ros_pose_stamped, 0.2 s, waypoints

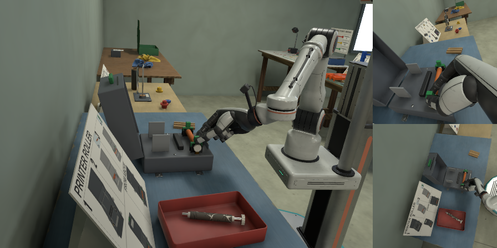R 589 265 111, 76 9 -65, 6 -100 -7, 0, tips 24 51 176, 24 77 178, 9 64 89, -15 61 80, -31 59 72. Camera 756 1184 527, -12 -92 -37, -99 10 7
pose: {position: {x: 0.5888, y: 0.2646, z: 0.1113}, orientation: {x: -0.907, y: -0.010, z: -0.418, w: 0.045}}
gripper: {position: 0.0000}
thumb: {thumb_x: 0.0243, thumb_y: 0.0512, thumb_z: 0.1757}
index: {index_x: 0.0237, index_y: 0.0773, index_z: 0.1779}
middle: {middle_x: 0.0094, middle_y: 0.0644, middle_z: 0.0886}
ring: {ring_x: -0.0147, ring_y: 0.0607, ring_z: 0.0795}
little: {little_x: -0.0312, little_y: 0.0593, little_z: 0.0723}

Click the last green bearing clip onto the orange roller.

pose: {position: {x: 0.5896, y: 0.2645, z: 0.1060}, orientation: {x: -0.911, y: -0.010, z: -0.409, w: 0.040}}
gripper: {position: 0.0006}
thumb: {thumb_x: 0.0256, thumb_y: 0.0852, thumb_z: 0.1617}
index: {index_x: 0.0300, index_y: 0.0425, index_z: 0.1609}
middle: {middle_x: 0.0093, middle_y: 0.0639, middle_z: 0.0888}
ring: {ring_x: -0.0146, ring_y: 0.0605, ring_z: 0.0795}
little: {little_x: -0.0303, little_y: 0.0588, little_z: 0.0727}
